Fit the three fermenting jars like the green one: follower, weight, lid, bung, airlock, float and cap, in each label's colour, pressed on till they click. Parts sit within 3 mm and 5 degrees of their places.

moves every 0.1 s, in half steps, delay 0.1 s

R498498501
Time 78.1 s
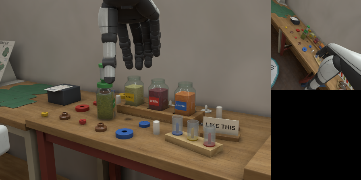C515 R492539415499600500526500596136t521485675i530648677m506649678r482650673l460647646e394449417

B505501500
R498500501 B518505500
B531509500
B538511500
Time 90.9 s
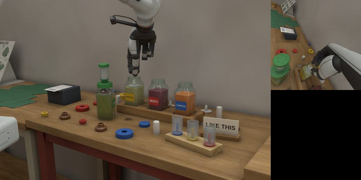C515 R496564550493600506493493600019t521546677i534586678m509587678r486557594l469556585e423465467

R527490508499534498500
R530500511501534497500
R533508513500534496500
R533512513499534496500
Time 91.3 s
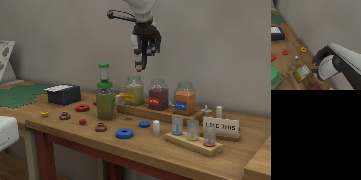C515 R502561552495600507518494598022t521545677i534588678m509589678r486557594l469556585e420463466

R533516513500534496500
R535522512500534496500
R538526513499536496500
R538528515499536496500
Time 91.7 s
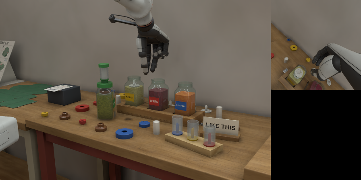C515 R511565554498600507543495590022t521545677i534588678m509589678r486557594l469556585e420464468

R536530514500534496500
R536534514500534496500
R534534514500534496500
R533534513500532494500
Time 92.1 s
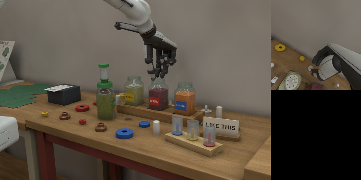C515 R519573557500600506565495576022t521545677i534588678m509589678r486557594l469556585e422468472

R530536511498530494500
R526538511499530496500
R526536511500528496500
R523538510499528496500
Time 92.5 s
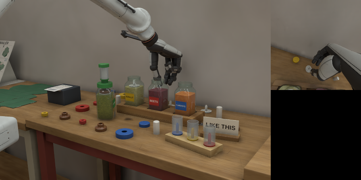C515 R527581560503600505581495558022t521545677i534588678m509589678r486557594l469556585e425473478

R521542509499528496500
R517546506499526496500
R512542504499522496500
R507536501499516496500
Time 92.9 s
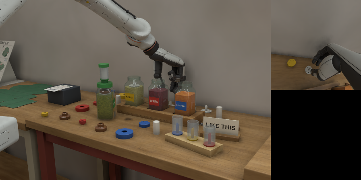C515 R532590562505600504591494541022t521545677i534588678m509589678r486557594l469556585e429479484

R502518499499508496500
hold
hold
R497514499
